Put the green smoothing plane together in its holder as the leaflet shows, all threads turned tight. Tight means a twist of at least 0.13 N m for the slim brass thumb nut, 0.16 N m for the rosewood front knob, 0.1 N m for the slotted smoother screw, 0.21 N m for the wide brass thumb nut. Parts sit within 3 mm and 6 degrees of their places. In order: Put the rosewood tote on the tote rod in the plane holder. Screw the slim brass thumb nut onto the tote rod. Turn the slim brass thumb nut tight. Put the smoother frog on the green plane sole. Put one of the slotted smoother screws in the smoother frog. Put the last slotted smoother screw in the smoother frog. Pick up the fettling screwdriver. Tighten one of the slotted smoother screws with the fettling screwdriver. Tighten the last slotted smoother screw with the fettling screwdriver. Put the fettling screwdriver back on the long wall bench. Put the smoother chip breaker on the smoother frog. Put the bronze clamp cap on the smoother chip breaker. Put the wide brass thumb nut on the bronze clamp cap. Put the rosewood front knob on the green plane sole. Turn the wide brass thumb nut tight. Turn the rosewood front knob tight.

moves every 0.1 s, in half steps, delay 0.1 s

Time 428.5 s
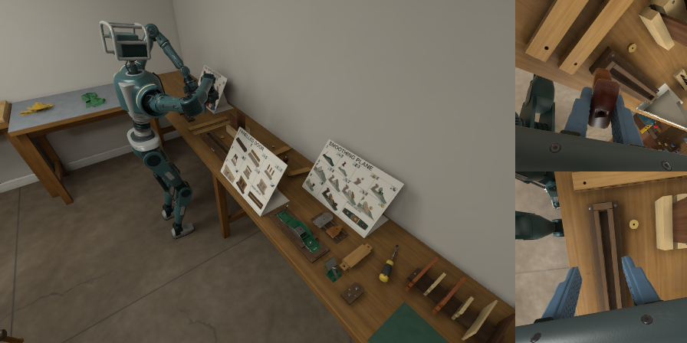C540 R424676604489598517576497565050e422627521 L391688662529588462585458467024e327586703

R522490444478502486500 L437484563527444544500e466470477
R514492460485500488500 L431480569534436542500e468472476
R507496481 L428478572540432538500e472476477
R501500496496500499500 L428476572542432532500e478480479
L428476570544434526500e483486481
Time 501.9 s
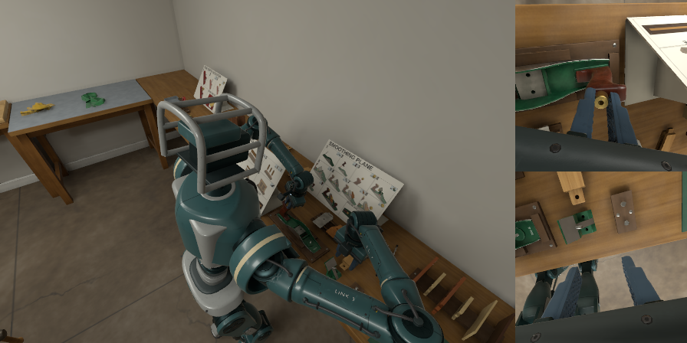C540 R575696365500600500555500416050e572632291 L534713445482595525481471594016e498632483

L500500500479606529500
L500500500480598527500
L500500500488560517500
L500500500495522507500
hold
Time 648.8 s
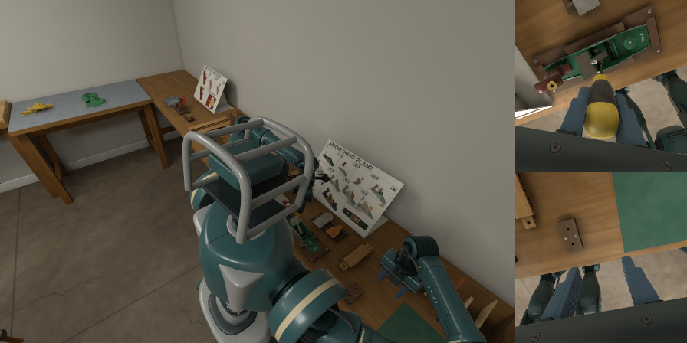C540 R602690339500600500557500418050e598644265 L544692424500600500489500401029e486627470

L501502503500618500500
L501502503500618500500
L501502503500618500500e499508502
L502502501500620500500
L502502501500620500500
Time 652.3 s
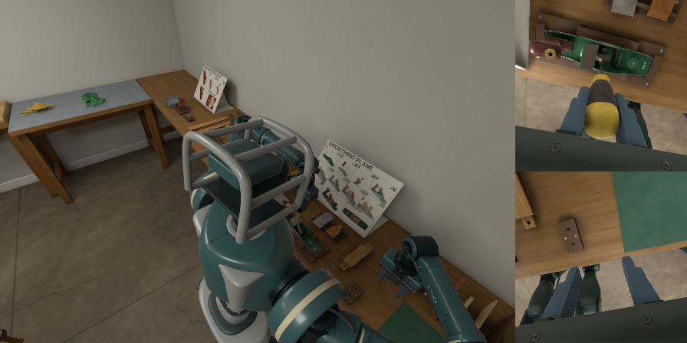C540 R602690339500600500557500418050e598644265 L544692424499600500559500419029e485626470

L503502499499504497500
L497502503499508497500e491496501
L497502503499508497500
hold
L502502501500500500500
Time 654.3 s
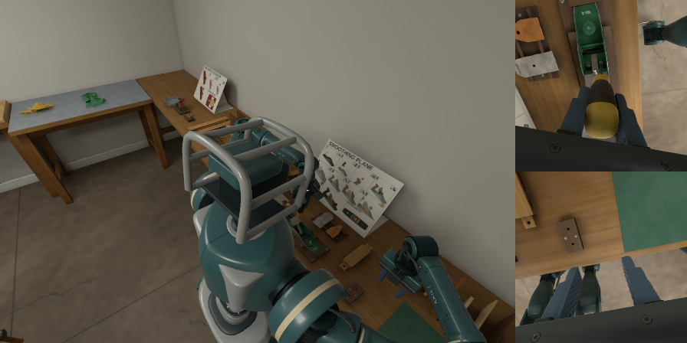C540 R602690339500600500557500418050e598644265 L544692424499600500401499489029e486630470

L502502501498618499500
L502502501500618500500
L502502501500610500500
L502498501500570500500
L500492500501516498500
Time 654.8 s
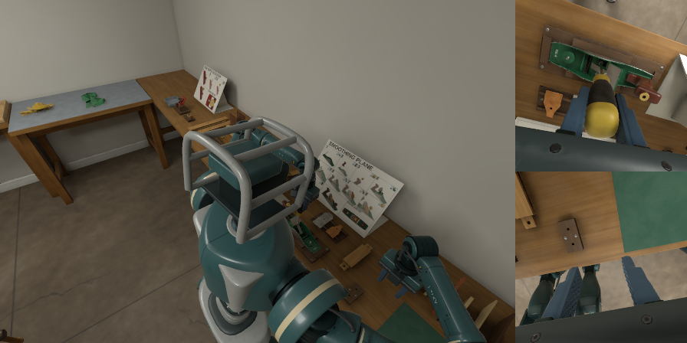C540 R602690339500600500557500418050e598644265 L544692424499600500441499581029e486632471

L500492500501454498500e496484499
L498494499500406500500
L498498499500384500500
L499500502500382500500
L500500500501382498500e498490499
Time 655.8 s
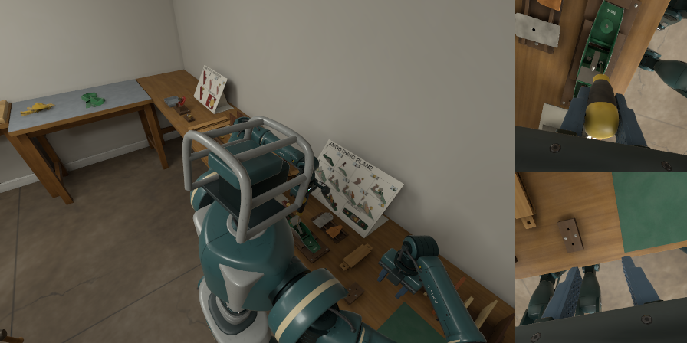C540 R602690339500600500557500418050e598644265 L544692424500600500433500426029e485628470

L501500498500382500500
L501500498502382501500
L503500499502380501500
L503500499501388498500e501486496
L502500501501426498500
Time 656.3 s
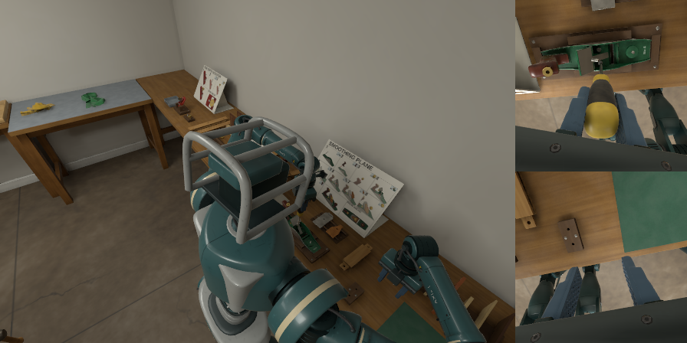C540 R602690339500600500557500418050e598644265 L545692424500600500547500412029e486625469

L500502500500468500500
L497502501
L497502503500498500500
L494502504
L494502506
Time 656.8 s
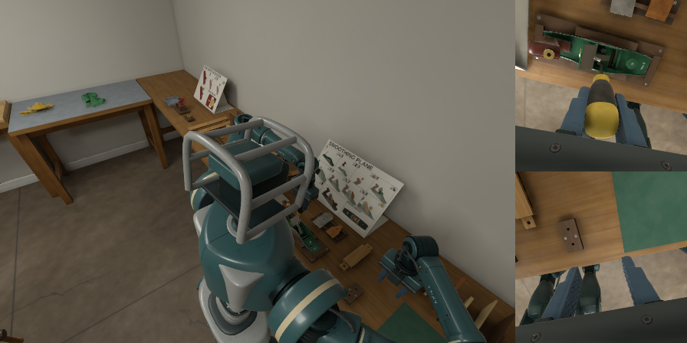C540 R602690339500600500557500418050e598644265 L544692424501600500559499419029e485624469

L497502503
L503502499
L506502494
L506500494
L503502497500506500500
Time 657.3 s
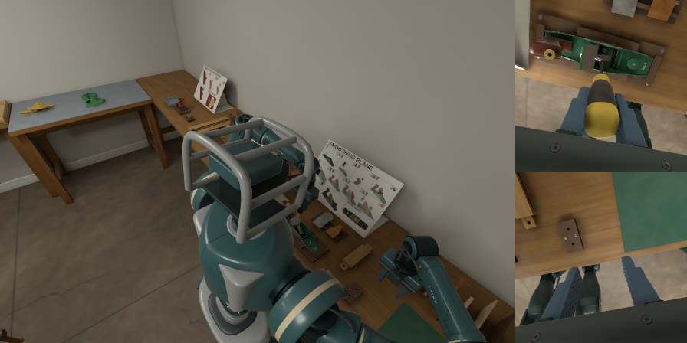C540 R602690339500600500557500418050e598644265 L544692424499600501559501419029e486624469

L499504502498508499500
L497502503496506499500
hold
hold
L500502500500500500500
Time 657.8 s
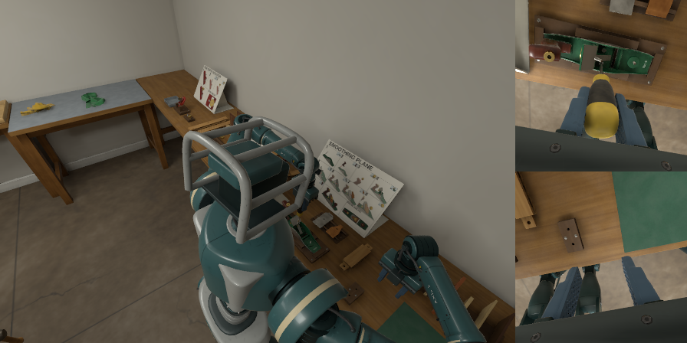C540 R602690339500600500557500418050e598644265 L544692424500600500556501417029e486625469

L500502500500504500500
L500502500500524500500
L500502500500548500500
L500502500500558500500
L499502502498564499500
L499502502498584499500e497504501
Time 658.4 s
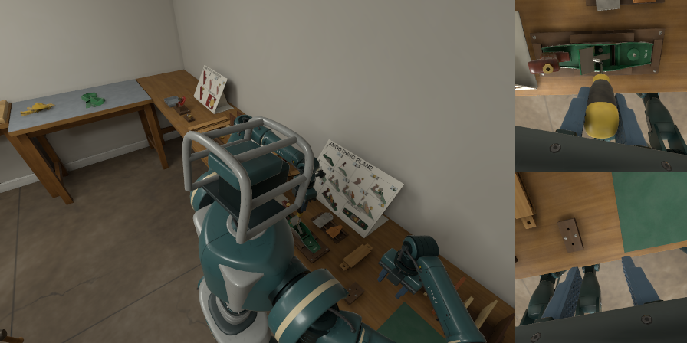C540 R602690339500600500557500418050e598644265 L544692424500600501529501404029e486626469

L499502502500606500500
L500502500500618500500
L501502503499618502500
L501502503499618502500e502508501
L499502502500618500500
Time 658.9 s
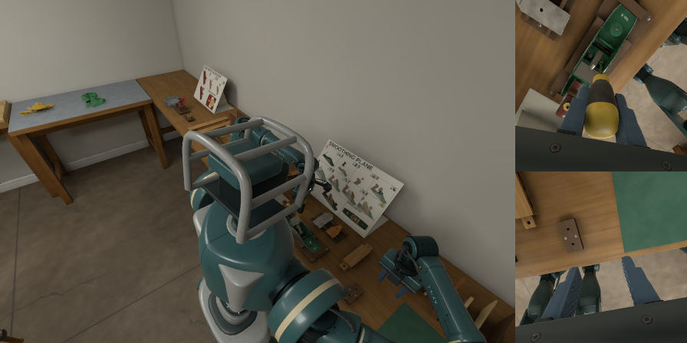C540 R602690339500600500557500418050e598644265 L544692424499600500438500422029e486628470

L499502502500618500500
L501502503500618500500e499506502
L501502503500618500500
L502502501500618500500
L502502501500618500500e503504499
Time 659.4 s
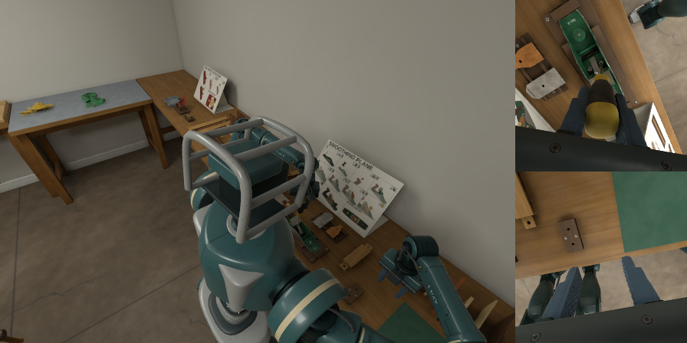C540 R602690339500600500557500418050e598644265 L544692424500600500402500522029e486630470

L502502501500610500500
L502498501500570500500
L502492501500516500500
L501492503501454498500
L499496502501406498500
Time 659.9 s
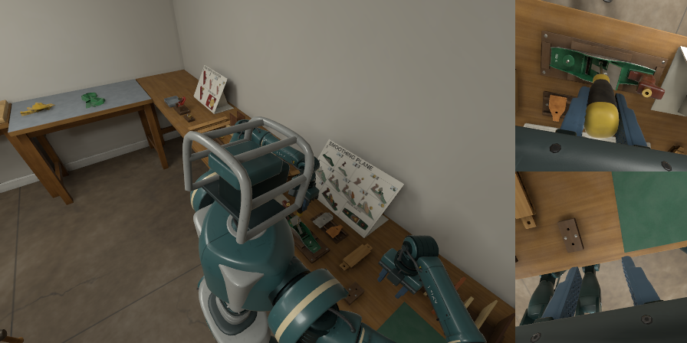C540 R602690339500600500557500418050e598644265 L545692424499600500442499582029e486631470

L498500499500386500500e498490499
L498500499500382500500
L498498499500382500500
L498498499500382500500e499488497
L499500497502382501500
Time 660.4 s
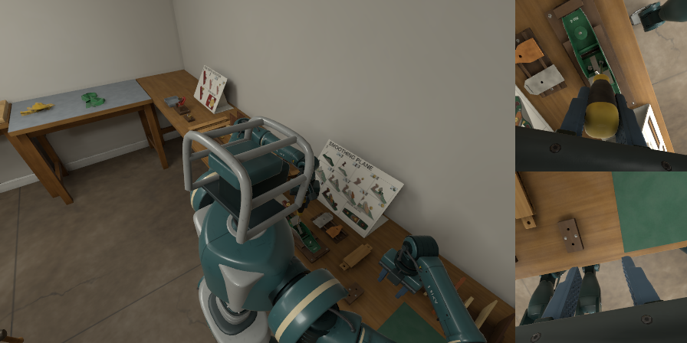C540 R602690339500600500557500418050e598644265 L544691424500600500400500494029e485629470

L499502497503382499500
L501500498501382498500
L501500498500380500500e501488498
L501500498500380500500
L501500498501382498500
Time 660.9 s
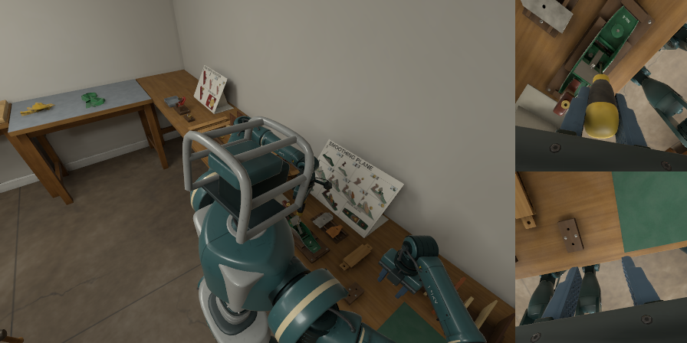C540 R602690339500600500557500418050e598644265 L544692424499600500462500408029e486626470

L503500499501382498500e502484494
L503500499500390500500
L503500499500426500500
L500502500500468500500
L497502501500490500500
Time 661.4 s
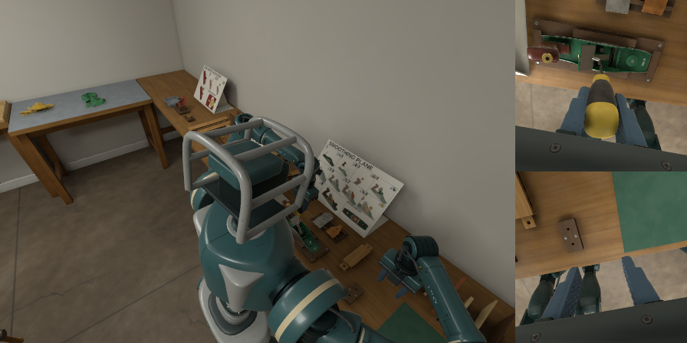C540 R602690339500600500557500418050e598644265 L545692424500600500556500417029e486624469

L497502503
L494502506
L494502506
L497502501
L503502497
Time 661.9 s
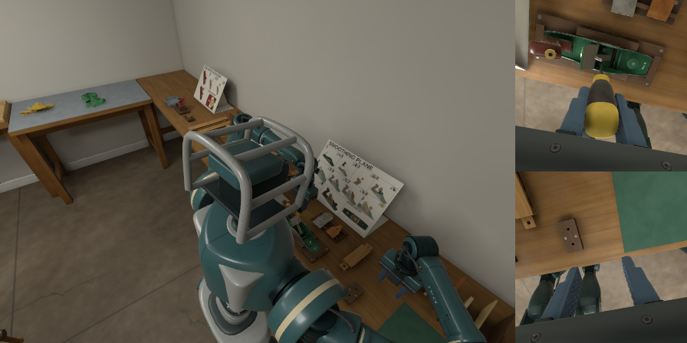C540 R602690339500600500557500418050e598644265 L544692424501600500559499419029e485624469

L506500494
L506500494
L503502499498506499500
L499504502496508499500
L497502503499506497500
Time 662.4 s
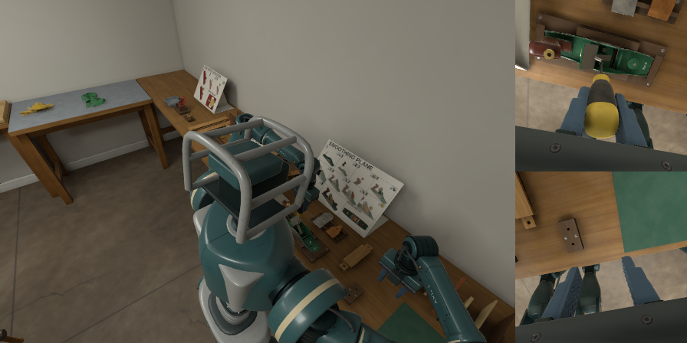C540 R602690339500600500557500418050e598644265 L544692424499600501558501418029e487624469

hold
hold
hold
L502502501500524500500
L500502500500550500500
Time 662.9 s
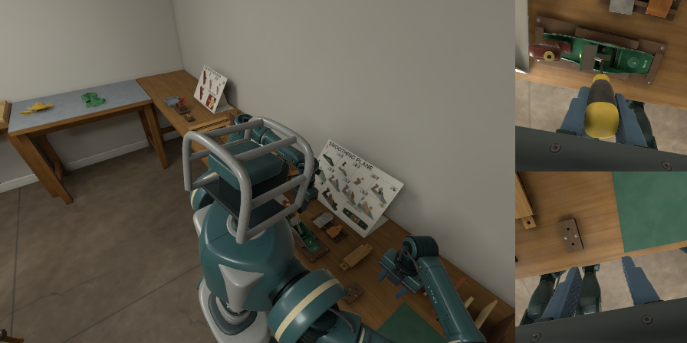C540 R602690339500600500557500418050e598644265 L544692424500600500556500417029e486624469

L500502500500560500500
L500502500500564500500
L499502502498584499500e497506501
L499502502498606499500
L502502501500616500500
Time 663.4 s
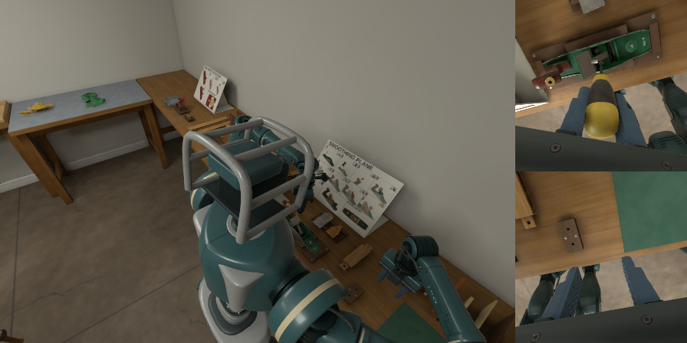C540 R602690339500600500557500418050e598644265 L544692424500600500499500400029e486626469

L502502501500618500500e502508501
L501502503500618500500
L501502503498618499500
L501502503498618499500e499510502
L502502501500618500500
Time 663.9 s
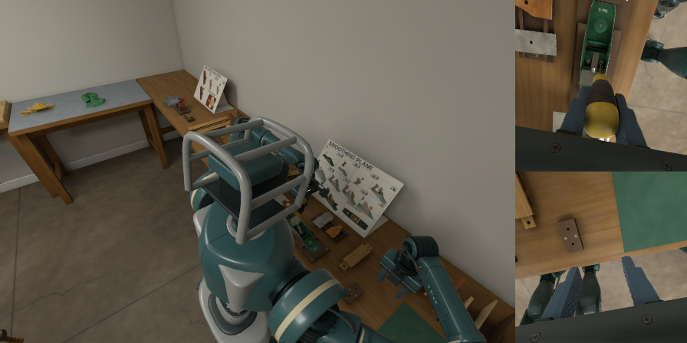C540 R602690339500600500557500418050e598644265 L544692424499600500410500457029e486629470

L502502501500618500500
L502502501500618500500e499506502
L502502501500618500500
L502502501500610500500
L502498501500570500500
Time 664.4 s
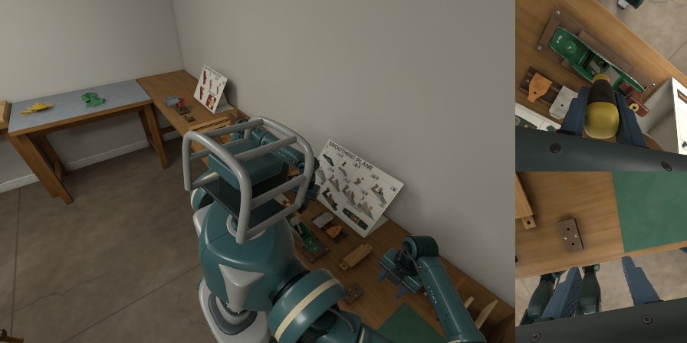C540 R602690339500600500557500418050e598644265 L544692424499600500422499562029e486631470

L500492500501516498500
L499492502501454498500e494486500
L499494502501406498500e496486499
L498498499500384500500
L498500499500382500500
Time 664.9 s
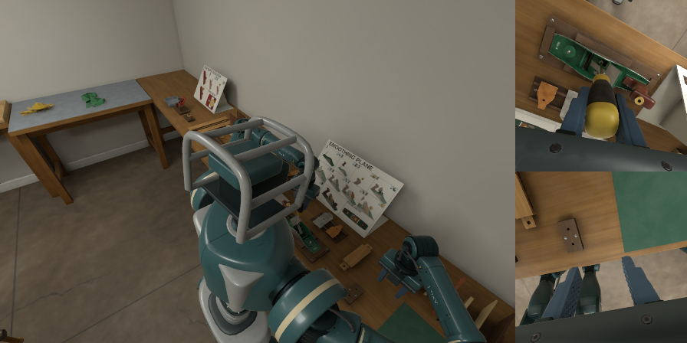C540 R602690339500600500557500418050e598644265 L544691425500600500418500558029e486630470

L498500499500382500500e499488497
L498500499500382500500
L499500497500382500500
L501500498501382498500e501488496
L501500498503382499500
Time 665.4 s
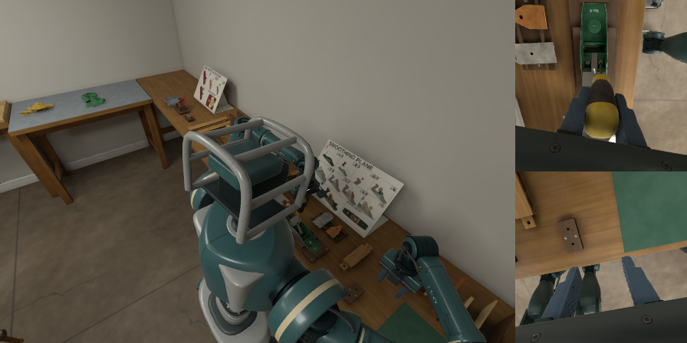C540 R602690339500600500557500418050e598644265 L544691424499600500413499451029e485628470

L499500497500382500500
L501500496500382500500e503488497
L503500499500382500500
L503500499500382500500
L503502499500388500500
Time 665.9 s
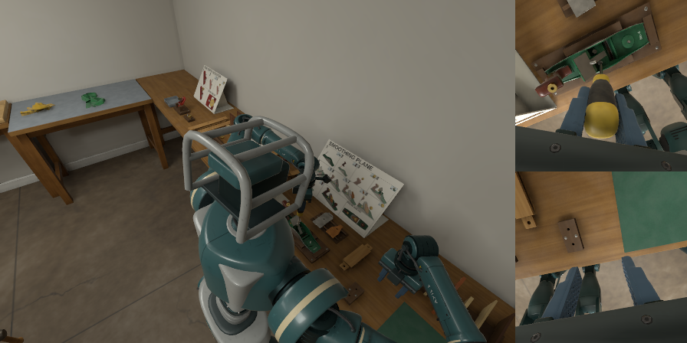C540 R602690339500600500557500418050e598644265 L544692424500600500505500400029e486625469

L502502501502426501500e504488495
L500502500502468501500
L497502501502490501500
L496502505
L494502506500500500500
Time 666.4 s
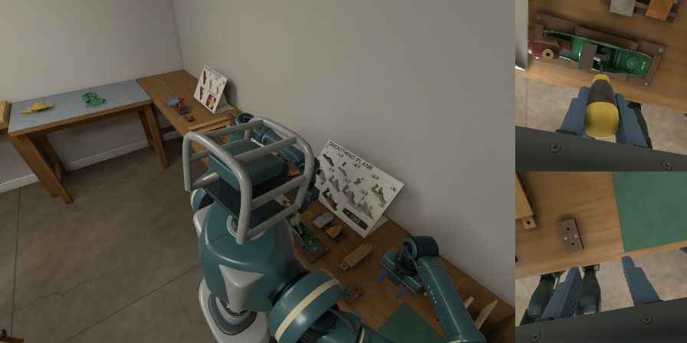C540 R602690339500600500557500418050e598644265 L545692423500600500559500419029e486623468

L494502506
L497502503
L503502499
L506502494
L506502494
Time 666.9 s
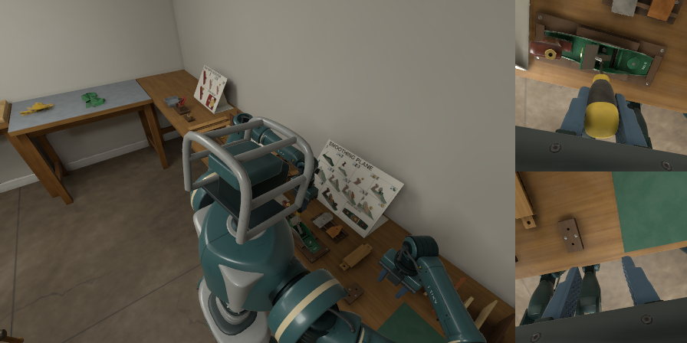C540 R602690339500600500557500418050e598644265 L544692424500600500559500419029e486623469

L503502499498504499500
L497504501497508497500
L497502503499506497500
hold
hold
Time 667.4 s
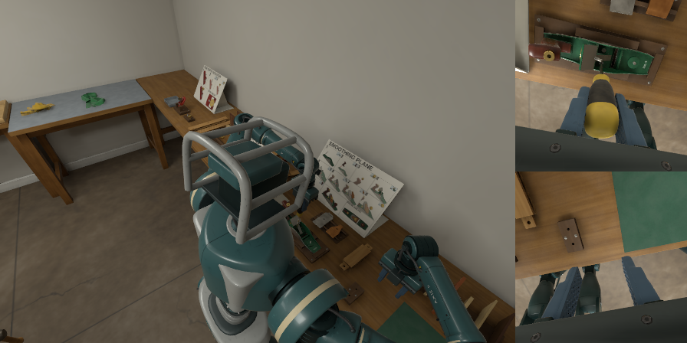C540 R602690339500600500557500418050e598644265 L544692424500600500556501417029e486623469

hold
L500502500500526500500
L500502500500550500500
L500502500500558500500
L500502500500564500500
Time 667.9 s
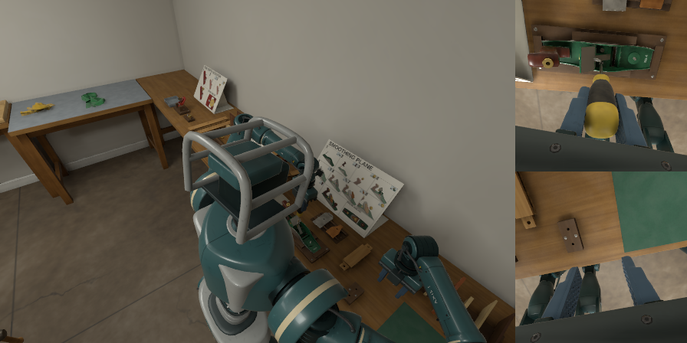C540 R602690339500600500557500418050e598644265 L544692424500600500540500408029e486624469

L499502502500586500500e499504502
L499502502498608499500
L501502503500616500500
L502502501500618500500e502508501
L502502501500618500500
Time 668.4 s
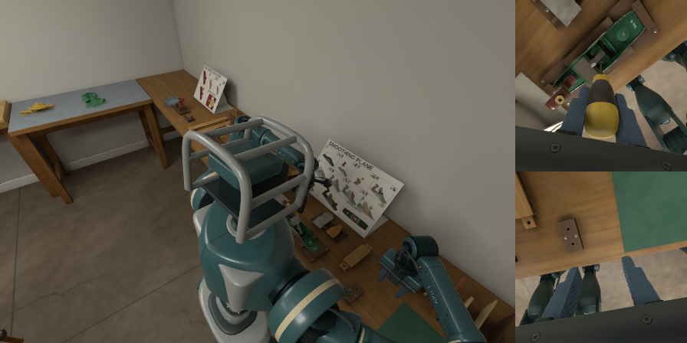C540 R602690339500600500557500418050e598644265 L544692424500600500457500410029e486627470

L502502501500618500500
L501502503500620500500
L501502503500620500500e497506503
L502502501500618500500
L502502501500618500500
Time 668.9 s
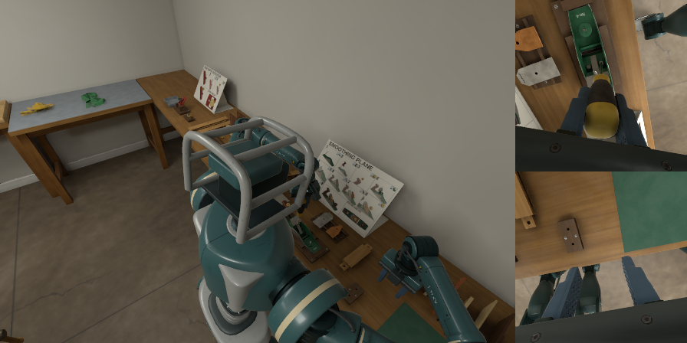C540 R602690339500600500557500418050e598644265 L544693424500600500401500512029e486629470

L502502501500618500500e499506502
L502502501500610500500
L502498501500568500500
L502492501500516500500
L499492502501454498500
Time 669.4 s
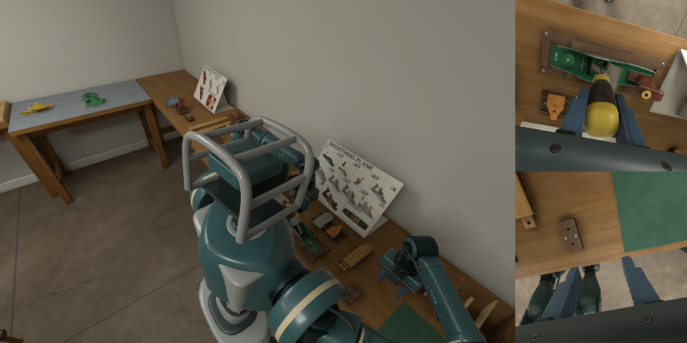C540 R602690339500600500557500418050e598644265 L544693424499600500443499582029e486631470

L497494501501406498500e497486497
L498498499500386500500
L500500500500382500500
L498502499500382500500
L498500499501382498500e499488497
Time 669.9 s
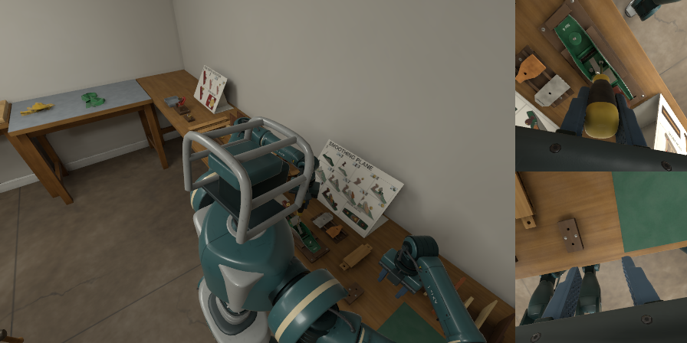C540 R602690339500600500557500418050e598644265 L544692424500600500401499517029e485629470

L499498497501382498500
L499500497500382500500
L499502497500382500500e504488495
L501500498500382500500
L503498497500382500500
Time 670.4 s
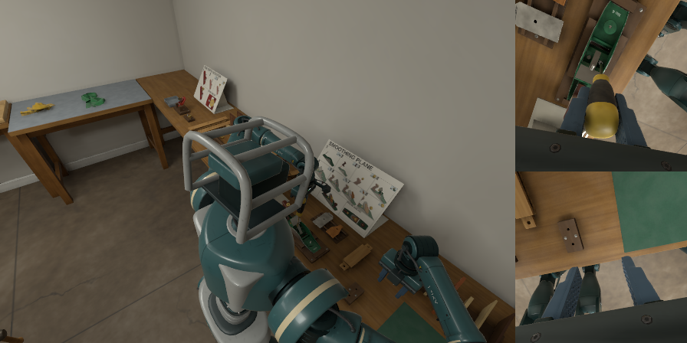C540 R602690339500600500557500418050e598644265 L544692424500600500442500419029e485626470

L503500499502380501500
L503500499502380501500e503488497
L503500499501390498500
L503502499501428498500
L500504500500468500500
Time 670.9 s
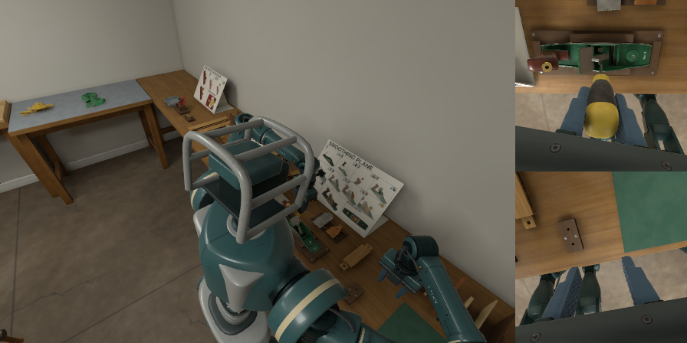C540 R602690339500600500557500418050e598644265 L545692424500600500546500411029e486623469

L497502503499490502500
L494502504
L494502506
L494502504
L497502501
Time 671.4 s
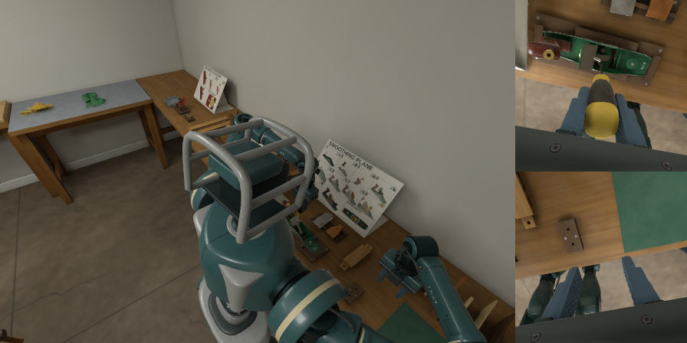C540 R602690339500600500557500418050e598644265 L544692424500600500559499419029e485624469

L503502497e508492496
L506502494
L506500494
L503500499499504497500
L499502504499508497500
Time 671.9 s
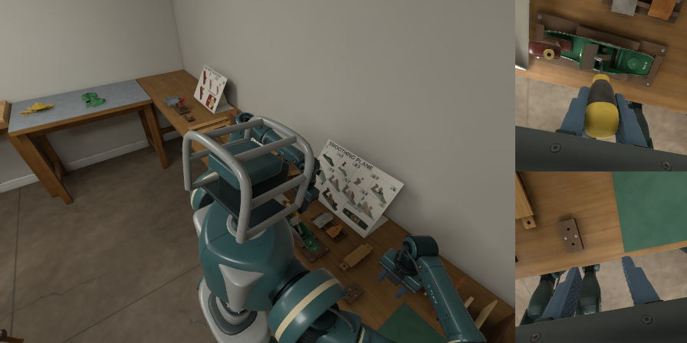C540 R602690339500600500557500418050e598644265 L545693424498600501559502419029e487622468

L497502503499506497500
L499504502
hold
hold
L500502500500524500500
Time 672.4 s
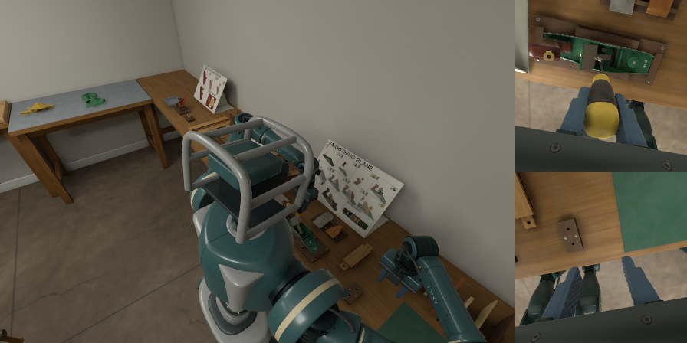C540 R602690339500600500557500418050e598644265 L544693424499600500556500417029e486623469

L500502500500550500500
L500502500500560500500
L499502502498564499500
L499502502498584499500e497504501
L500502500500606500500
